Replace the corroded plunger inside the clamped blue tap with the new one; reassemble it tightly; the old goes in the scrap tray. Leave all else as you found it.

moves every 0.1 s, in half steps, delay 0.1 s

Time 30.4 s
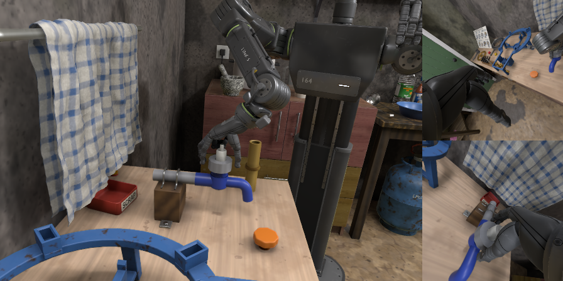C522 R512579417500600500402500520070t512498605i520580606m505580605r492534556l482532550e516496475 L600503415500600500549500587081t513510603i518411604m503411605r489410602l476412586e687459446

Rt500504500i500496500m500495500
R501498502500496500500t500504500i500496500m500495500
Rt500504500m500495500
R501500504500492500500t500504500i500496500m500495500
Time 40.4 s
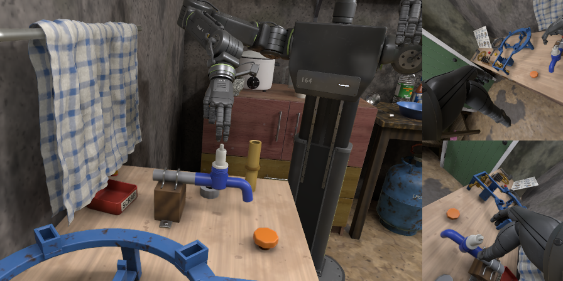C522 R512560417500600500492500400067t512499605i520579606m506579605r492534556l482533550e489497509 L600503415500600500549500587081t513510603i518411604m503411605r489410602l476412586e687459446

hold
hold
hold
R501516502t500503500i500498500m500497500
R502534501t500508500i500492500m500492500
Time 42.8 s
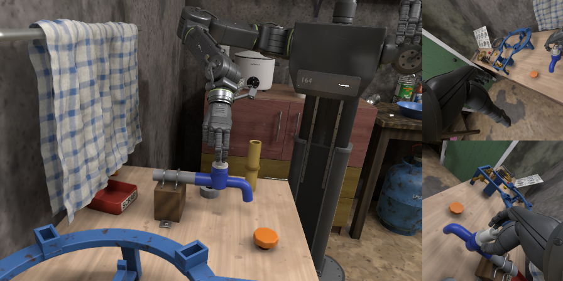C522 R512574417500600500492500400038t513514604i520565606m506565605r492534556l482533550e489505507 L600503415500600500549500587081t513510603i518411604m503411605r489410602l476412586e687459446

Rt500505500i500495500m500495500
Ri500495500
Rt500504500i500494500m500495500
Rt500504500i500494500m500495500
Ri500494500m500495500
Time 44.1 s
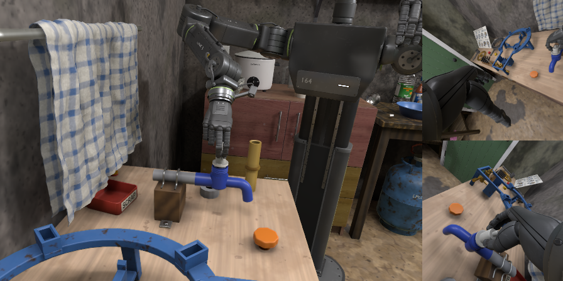C522 R513571417500600500492500400017t513523604i520552605m505554605r492534553l482533548e489502507 L600503415500600500549500587081t513510603i518411604m503411605r489410602l476412586e687459446

R500432521500502500500r500500498
R499442540500506500500i498491497r500500498l500500498
R496484568500510500500
R494530591500514500500r500500498l500500498
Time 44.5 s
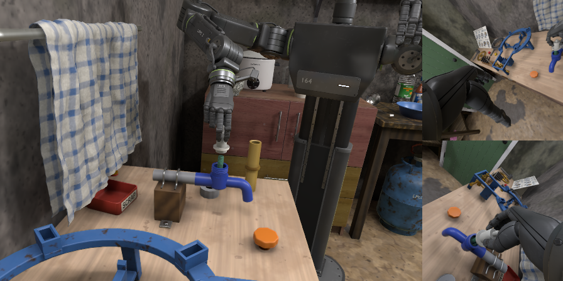C522 R512562419500600500491500400017t513523604i521552605m505554605r492534551l483533546e488498511 L600503415500600500549500587081t513510603i518411604m503411605r489410602l476412586e687459446

R492568604500514500500e475532574
R493588608500514500500e477544573
R495596607500516500500r500501498l500501499e479550574
R496600605500516500500e484554569
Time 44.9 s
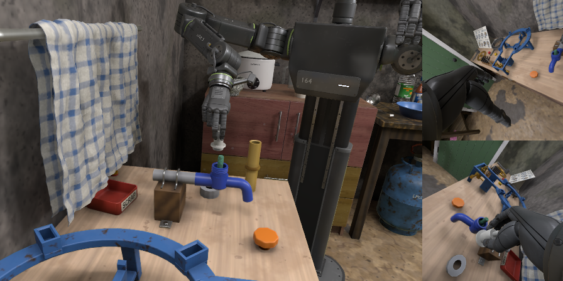C522 R511571436500600500483500402017t513523604i520552605m504554605r492534549l482533545e484504526 L600503415500600500549500587081t513510603i518411604m503411605r489410602l476412586e687459446

R496600605500516500500e488562574
R496600605502516499500e493570577 Le498498499
R496602603502514499500
R494600597502514499500r499501499l500501499
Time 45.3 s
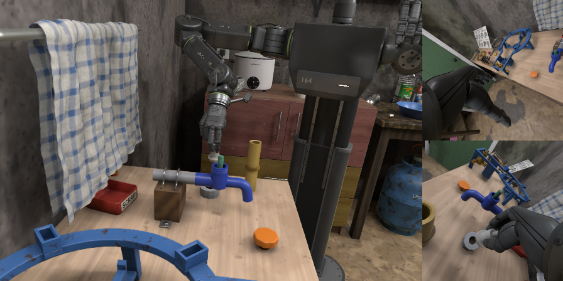C522 R510587452500600500474500403017t513523604i520552605m504554605r492535548l482534544e482515538 L600503415500600500549500587081t513510603i518411604m503411605r489410602l476412586e687459446

R496596574500510500500
R497588549500508500500
R501570525
R503552512
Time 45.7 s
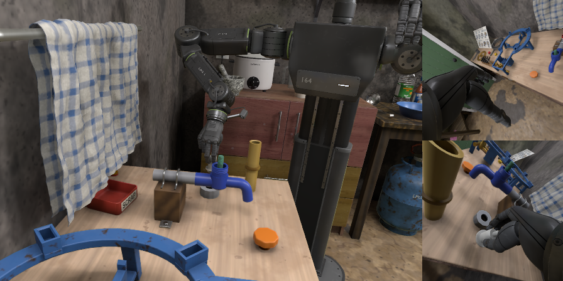C522 R509601463500600500469500405017t513523604i520552605m504554605r491535547l482535543e483521543 L600503415500600500549500587081t513510603i518411604m503411605r489410602l476412586e687459446

R504534505
R501520504
R501510502
hold
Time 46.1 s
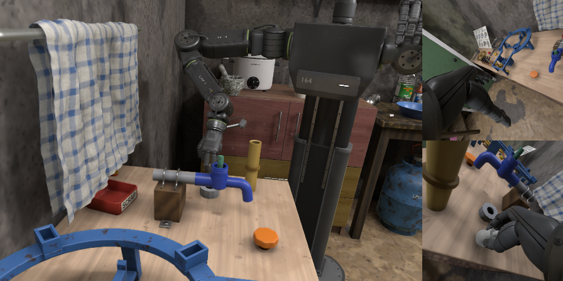C522 R509608464500600500468500405017t513523604i520552605m504554605r491535547l482535543e483524541 L600503415500600500549500587081t513510603i518411604m503411605r489410602l476412586e687459446

hold
hold
Rt501513496i499493498m500494498
Rt500504499i500498499m500498499
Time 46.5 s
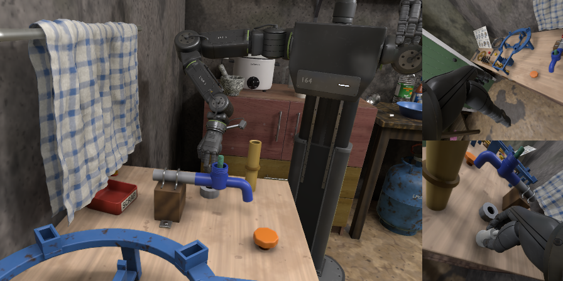C522 R509608464500600500468500405017t513523604i520552605m504554605r491535547l482535543e483524541 L600503415500600500549500587081t513510603i518411604m503411605r489410602l476412586e687459446

Rt500499500i500501500m500501500
Rt500499500
Rt500499500i500502500m500502500
R502496501t500498500i500503500m500503500
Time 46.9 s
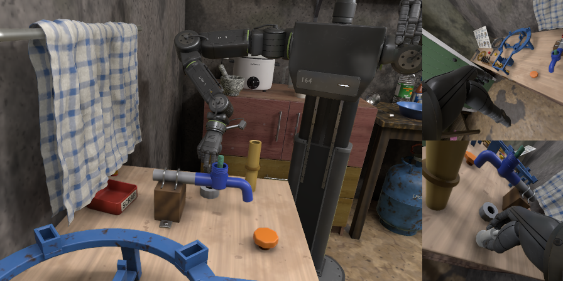C522 R509608464500600500468500405020t513521604i520553605m504555605r491535547l482535543e483524541 L600503415500600500549500587081t513510603i518411604m503411605r489410602l476412586e687459446

R502480501t500495500i500508500m500506500r500500501l500500501
R502458499t500494500i500508500m500506500r500498503l500499503
R502432491502498506500t500496500m501504500r500499505e497468505
R505412480503496512500r500499503l501498504
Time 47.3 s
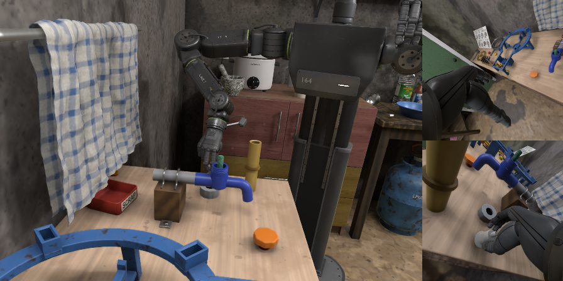C522 R509605464500600500468500405032t512517604i520561605m504561605r491534549l481534545e483523542 L600503415500600500549500587081t513510603i518411604m503411605r489410602l476412586e687459446

R510400460506492523500m501501500r500500502l500500503
R514394440509488533500r500500502
R516394425511486540500l500500501
R517394420512486544500r500500502l501500501e509438385
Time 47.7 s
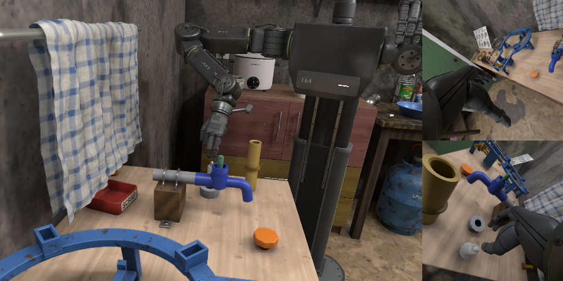C522 R510590457488599503472499404034t512516604i520562605m506562605r491534553l481534548e482517538 L600503415500600500549500587081t513510603i518411604m503411605r489410602l476412586e687459446

R518396418511486545500r500500502e517434383
R518402418511486545500e526434385
R518418418509486547500r500500502l500500501e536436384
R519438420509488547500r500500501e553430377
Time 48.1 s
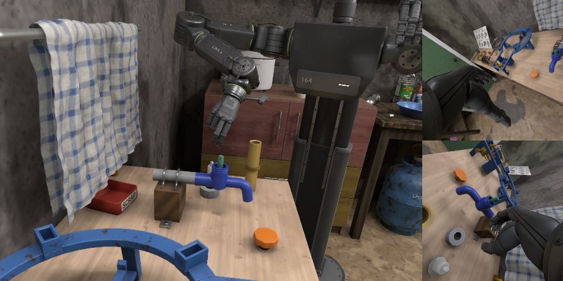C522 R511574444464593507480500402034t512515604i520562605m506563605r491534555l482534549e484508520 L600503415500600500549500587081t513510603i518411604m503411605r489410602l476412586e687458446

R518460418507488548500l500499501e568426373
R518478418507490548500e583426373
R518492418505490548500e599434372
R517502420503490549500e609450378
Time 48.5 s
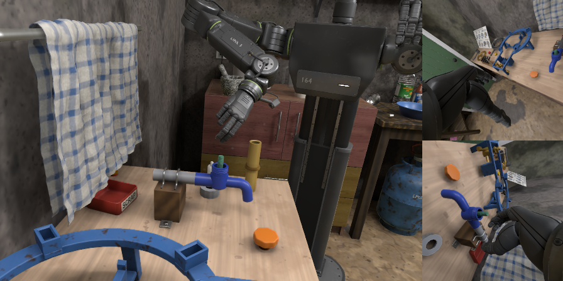C522 R514567429438578509487501401034t512515604i520562605m506563605r491534555l482533550e497494495 L600503415500600500549500587081t513510603i518411604m503411605r489410602l476412586e687459446

R514512425502492545500e601478393
R511522435503492539500e583506412
R504534455501494527500
R497542476
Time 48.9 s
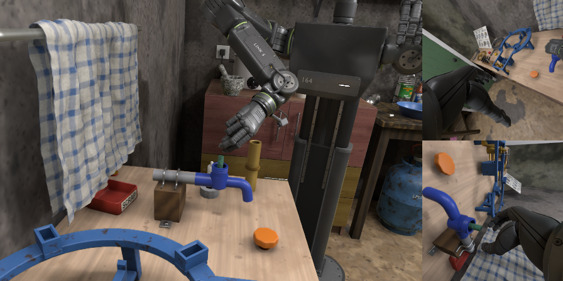C522 R515569419423563508490500400034t512516604i520562605m506563605r491534555l482533550e509491483 L600503415500600500549500587081t513510603i518411604m503411605r489410602l476412586e687458446

R494544493500498506500
R492538502
R493528504
R497520503
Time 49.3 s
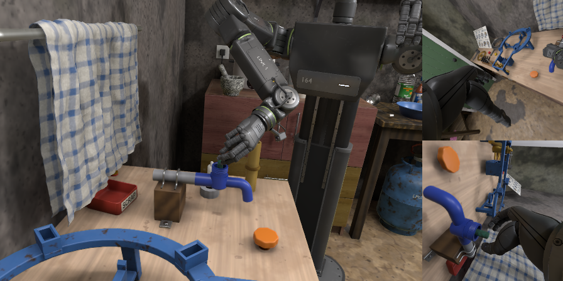C522 R514575417420560507491500400034t512516604i520562605m506563605r491534555l482533550e512496478 L600503415500600500549500587081t513510603i518411604m503411605r489410602l476412586e687458446

R499510502
hold
hold
hold
hold
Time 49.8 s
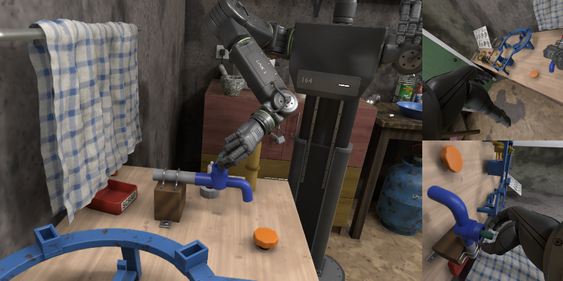C522 R513577417420560507491500400034t512516604i520562605m506563605r491534555l482533550e512498477 L600503415500600500549500587081t513510603i518411604m503411605r489410602l476412586e687459446

hold
R499500502
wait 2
Rt500505500i500495500m500496500
R501498504
Rt500505500i500495500m500496500
Rt500504500i500495500m500496500
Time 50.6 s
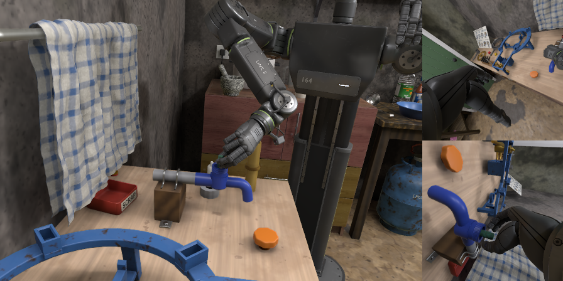C522 R513577417420560507491500400026t512520604i520558605m506559605r491534555l482533550e512498477 L600503415500600500549500587081t513510603i518411604m503411605r489410602l476412586e687459446

Rt500504500i500495500m500496500
Rt500504500i500495500m500496500
Rt500504500i500495500m500496500
Rt500504500i500495500m500496500
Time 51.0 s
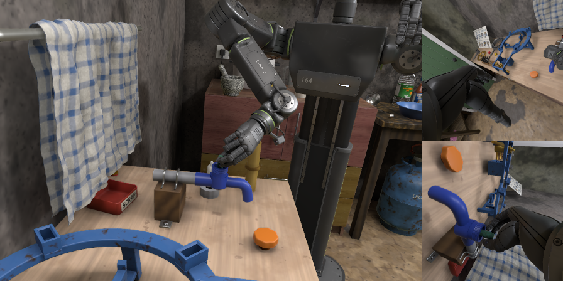C522 R513577417420560507491500400017t513524604i520552605m506555605r491534555l482533550e512498477 L600503415500600500549500587081t513510603i518411604m503411605r489410602l476412586e687458446

Rt500504500i500495500m500496500
Rt500505500i499500500m500496500
Rt500499500m500495501
Rt500502499i499498499m500499500
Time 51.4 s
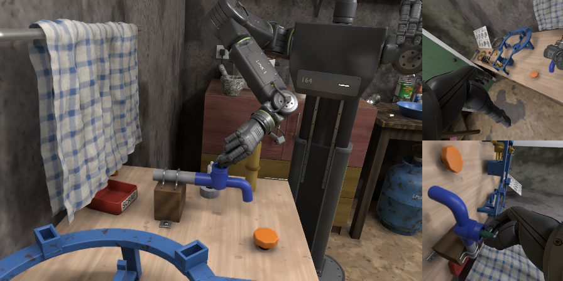C522 R514577417420560507491500400011t513527605i520550606m506550605r491534555l482533550e512498477 L600503415500600500549500587081t513510603i518411604m503411605r489410602l476412586e687458446

Rt501509497i499493498m499497498r500500499l501500499
Rt501516495i499490497m499494496r500500497l501500498
Rt502518494i498490497m499493496
Rl501500498
R501492502t501517494r500500498l501500498
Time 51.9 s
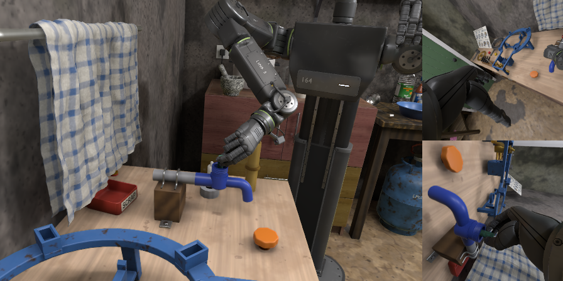C522 R514577417420560507491500400008t513528604i520549606m505549605r492534553l482533548e512498477 L600503415500600500549500587081t513510603i518411604m503411605r489410602l476412586e687459446

R501486502i498490496m500493496r500500498
R499480502t501518493i499489496r500500498l500500498
R499476502t501519493m500492496r500500498l500500498
R501474504i498489496r500500498
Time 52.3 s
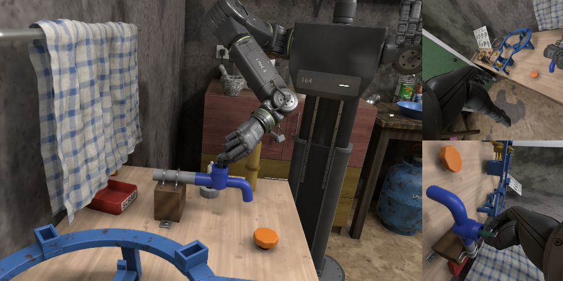C522 R513576417420560507491500400008t513529604i521549606m505549605r492534551l482533546e512497478 L600504415500600500549500587081t513510603i518411604m503411605r489410602l476412586e687459446

R503470503r500500498l500500498
R503470503e502480506
R502468501e504478505
R501472502e502482506
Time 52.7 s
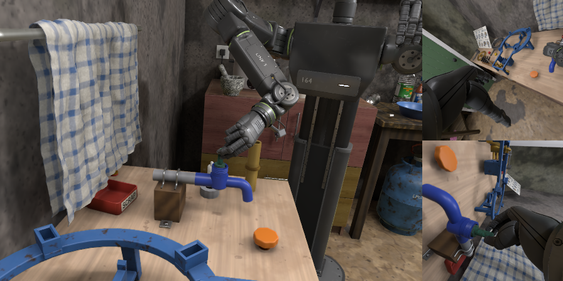C522 R514571417420560507491500400008t514529604i520549606m505549605r492533549l482533544e512494479 L600503415500600500549500587081t513510603i518411604m503411605r489410602l476412586e687459446

R501478502t499518493r500501499l500501499e501488504
Re502494501
R499496504t502510496i499493498m500496499r500501499
Rr500501499l500501500
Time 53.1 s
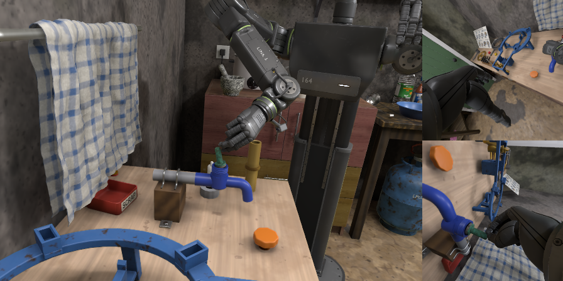C522 R514569417420560507491500400000t512539601i519544604m505544602r492534548l482534543e512492480 L600503415500600500549500587081t513510603i518411604m503411605r489410602l476412586e687459446

Rt500496503i500499501m500500503r500499508l500499507
Rt500497503i500498501m500499503r500499508
Rt500499502m500498501
Rt500503499i499496499m500498499
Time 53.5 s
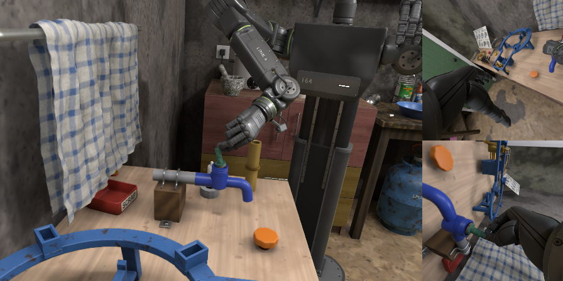C522 R514569417420560507491500400000t513535605i520543606m505543606r492533555l482533550e512492480 L600503415500600500549500587081t513510603i518411604m503411605r489410602l476412586e687459446

Rt500505499m500498499r500501498l501500498
Rm500498499r500500497
Rt500504499r500500498
Rt500498499i500502500m500503500l500501500
Rt500489500i501512501m500512500r500500502l500500501
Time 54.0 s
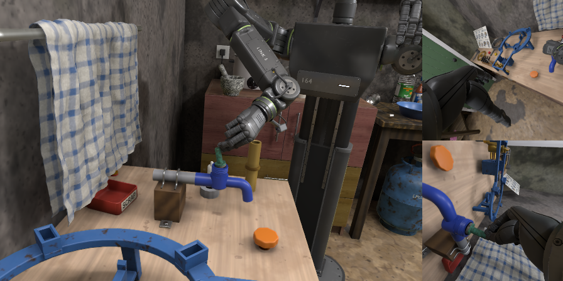C522 R514569417420560507491500400000t513536605i520543606m505543605r492534553l482533548e512492480 L600503415500600500549500587081t513510603i518411604m503411605r489410602l476412586e687459446

Rt500484500i501517500m500516500
Rt500486500i500514499m500513500l500500502
Rr500500501
Rl500500501
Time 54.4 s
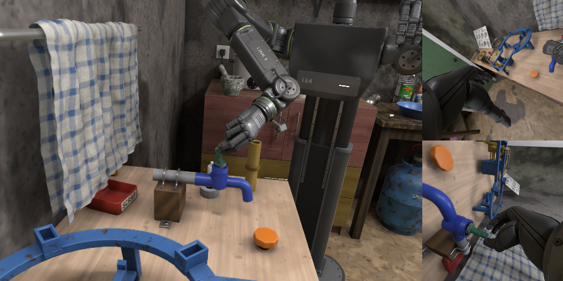C522 R514569417420560507491500400022t513523604i521557606m505557605r492534555l482533549e512492480 L600503415500600500549500587081t513510603i518411604m503411605r489410602l476412586e687459446

hold
R499500502499500498500
R496504501500498492500
R492510500502496485500
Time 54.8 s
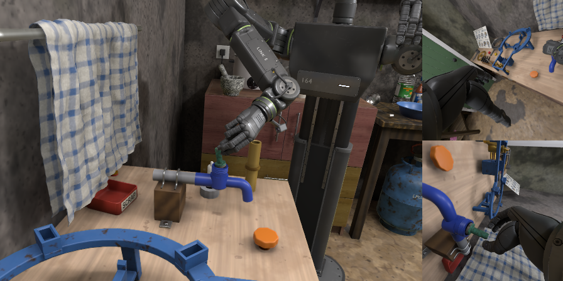C522 R513569417421560507491500400027t513519604i520559605m505559605r492534555l482533550e512492480 L600503415500600500549500587081t513510603i518411604m503411605r489410602l476412586e687459446

R488514501503494481500
R484518500504492478500
R486516502503494481500
R490512501503494482500
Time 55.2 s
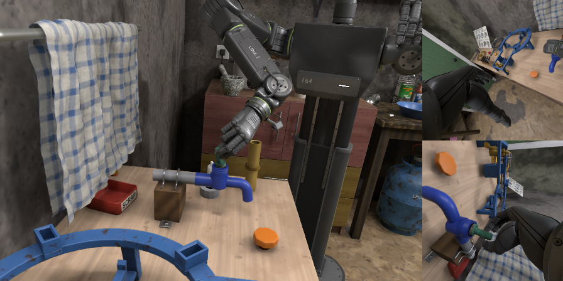C522 R512572416428569506495503400027t513519604i520559605m505559605r492534555l482533550e507493484 L600503415500600500549500587081t513510603i518411604m503411605r489410602l476412586e687459446

R494506502
R496504501502498491500
hold
R499500502499500498500
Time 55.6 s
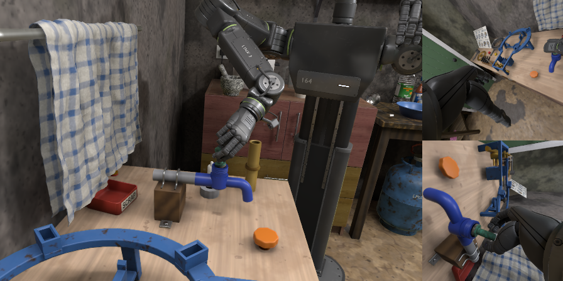C522 R511573416431573505497504400027t513519604i520559605m505559605r492534555l482533550e505494485 L600503415500600500549500587081t513510603i518411604m503411605r489410602l476412586e687459446

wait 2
Ri500501500
R503500503496500509500t500504500i500496500m500495500
R507500504494500516500
Rt500504500
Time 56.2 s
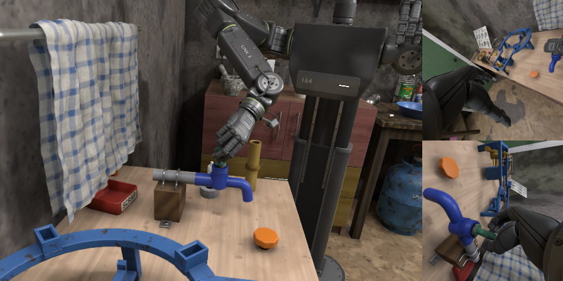C522 R511574416430572505497503400024t513521604i520558605m505557605r492534555l482533550e506494485 L600503415500600500549500587081t513510603i518411604m503411605r489410602l476412586e687459446

R505500503496500509500t500503500i500496500m500495500
Rt500503500i500496500
Rt500503500i500496500m500495500
Rt500503500i500496500m500495500
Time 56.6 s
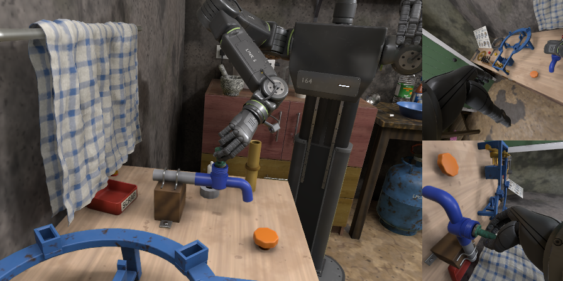C522 R511574416427568503496501400015t513525604i520553605m505551605r492534555l482533550e507495484 L600503415500600500549500587081t513510603i518411604m503411605r489410602l476412586e687459446

Rt500503500i500496500m500495500
Rt500499500i500496500m501500500
R501498502i500495500m500501499
Rt500506498i499498499m500496498
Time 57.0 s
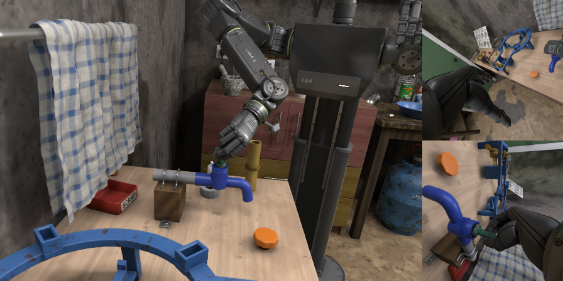C522 R511574416426568503496501400011t513525605i520549605m505549606r492534555l482533550e507495484 L600503415500600500549500587081t513510603i518411604m503411605r489410602l476412586e687459446

Rt501514496i499497498m499493497r500500498l500500498
Rt501516495i498496497m499492497
Ri499495498r500500497l501500498
R501494502i499494498l501501498
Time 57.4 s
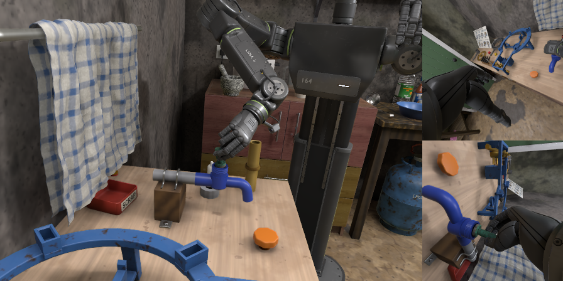C522 R511574416426568503496501400009t513527604i520549605m505548605r492534553l482533548e507495484 L600503415500600500549500587081t513510603i518411604m503411605r489410602l476412586e687459446

R501488502r500500498
R501484502r500500498l500500498
R501480502t501515495i499493498m500492496r500500498l500500498
R503478503t500515495r500500498
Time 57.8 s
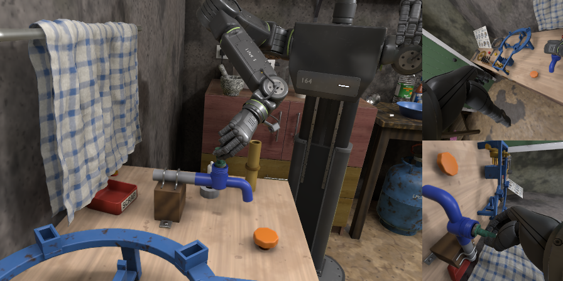C522 R511573416427568504496501400008t514527604i520549605m505548605r492534551l483534546e506494484 L600504415500600500549500587081t513510603i518411604m503411605r489410602l476412586e687459446

R503476503r500500498l500500498e505482503
R503478503i498491497
R503484503t500510497i497488496m500496499r499501498l500501498
R501490502t500505499i499497499m500498500
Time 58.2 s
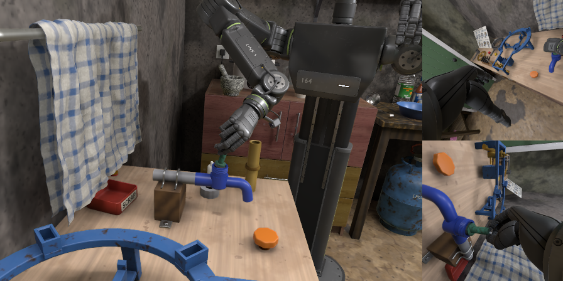C522 R511570416426568503496501400000t514537601i520545604m505542602r492534549l482534544e507492485 L600503415500600500549500587081t513510603i518411604m503411605r489410602l476412586e687459446

Rt501507498i499497499m500497499
Rt499497503i501500502m500500503r500500508l500498507
Rt499497502m500500502
Rt499499502i501497501r500500506
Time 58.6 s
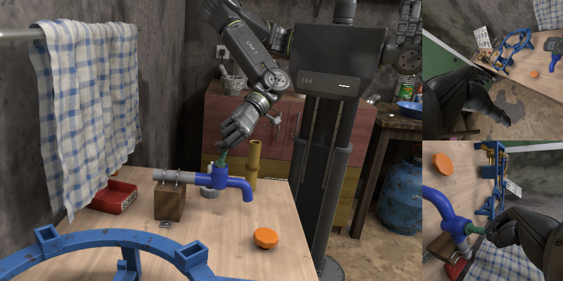C522 R511569416426568503496501400000t513535604i520545605m505542605r492534552l482533547e507491485 L600504415500600500549500587081t513510603i518411604m503411605r489410602l476412586e687459446

Rt500501500i500498499
Rt500508497i499495498m500496498r500500499l500501499
Rt501513495i498493497m500494497r500500497l501500498
Rt500508497i499496499m500497498r500500498l501500498
Rt500500499i499503500m500504500l501500500
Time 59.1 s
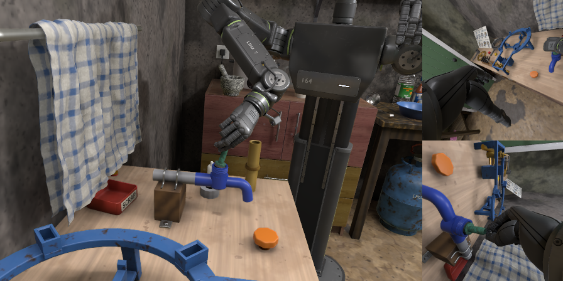C522 R511569416426568503496501400000t514536604i520542605m506540604r492534553l482533549e507491485 L600503415500600500549500587081t513510603i518411604m503411605r489410602l476412586e687459446

R501496502t499488501i500512501m501514501r500500502l500500501
R501492502t499482501i500517500m500518501
R501488502i500515500m500516501l500500501
R501488504r500500501l500500501
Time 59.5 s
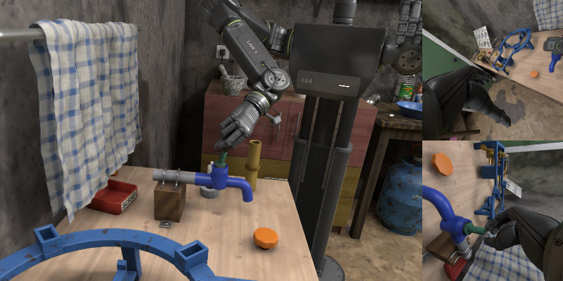C522 R511568416426568503496501400019t513524605i520555606m506555605r492534555l482533549e507491485 L600503415500600500549500587081t513510603i518411604m503411605r489410602l476412586e687459446

R501490504
R499492502
hold
hold
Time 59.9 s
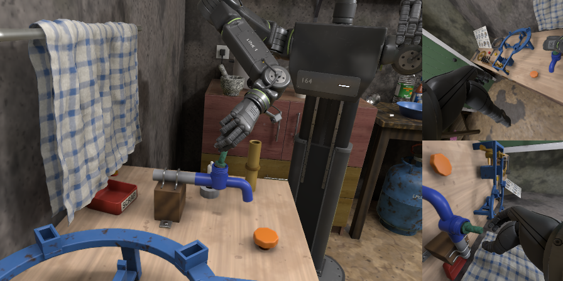C522 R511567416426568503496501400030t513518605i520561605m506561606r492534555l482533550e507490486 L600503415500600500549500587081t513510603i518411604m503411605r489410602l476412586e687459446

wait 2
Rt500498500i500502500m499498499
Rt500491501i498510501m499488492
Rt500481501i496520501m499479479
Rt500476499i494524499m500481468
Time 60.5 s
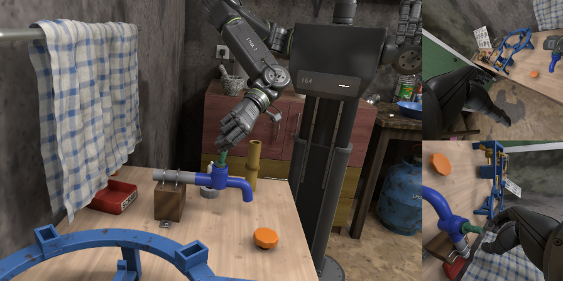C522 R511567416426568503496501400038t512509606i518572607m504548596r492534555l482533550e507490486 L600503415500600500549500587081t513510603i518411604m503411605r489410602l476412586e687459446

Rt500480498i495518497m501488470
hold
Rm500499491
Rm500499495
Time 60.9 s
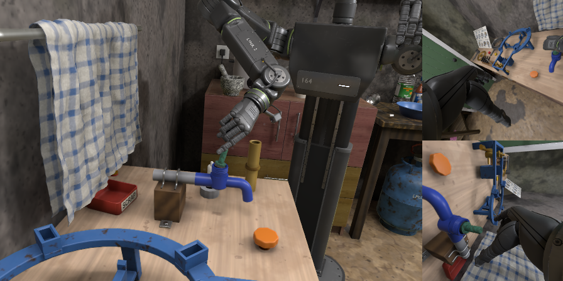C522 R511567416426568503496501400060t513490603i513589604m505537566r492534555l482533550e507490486 L600503415500600500549500587081t513510603i518411604m503411605r489410602l476412586e687459446

Rt500504501i499499500m500500496
Rt500510501i499494501
Rt500515501i499489501
Rt500513500i500485501
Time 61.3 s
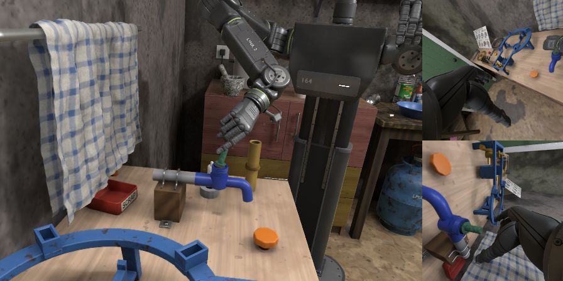C522 R511567416426568503496501400051t513497605i512585605m505537562r492534555l482533550e507490486 L600503415500600500549500587081t513510603i518411604m503411605r489410602l476412586e687459446

Rt500511500i500486501
Rt500512500i500487500
Rt500513500i500489500
Rt500510500i500490500
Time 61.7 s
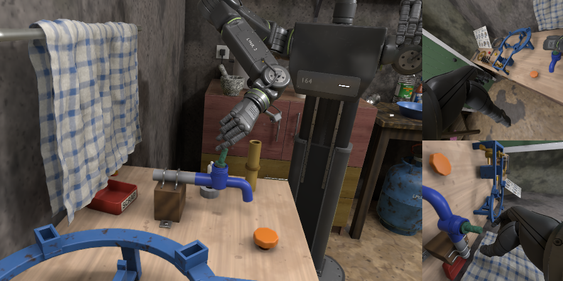C522 R511567416426568503496501400024t513514605i512565605m505537562r492534555l482533550e507490486 L600503415500600500549500587081t513510603i518411604m503411605r489410602l476412586e687459446

Rt500503499i500496499
Rt500498500i500499500
Rt500499500i500499500
Rt501506499i501493499r500500499l500500499
Rt500503500i500497500r500500501l501500500
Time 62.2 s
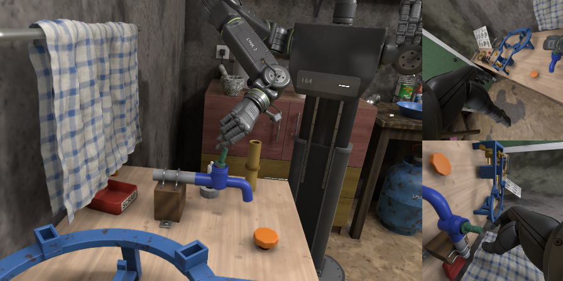C522 R511567416426568503496501400019t512517604i513562605m505536562r492534555l482533550e507490486 L600503415500600500549500587081t513510603i518411604m503411605r489410602l476412586e687459446

Rt500504499i500496499r500500499
R501500504t500498501i500502501r500500501l500500501
R505502505500498506500t500502500i500497500r500500499
R510506506497498513500t500498501i500501501r500500501
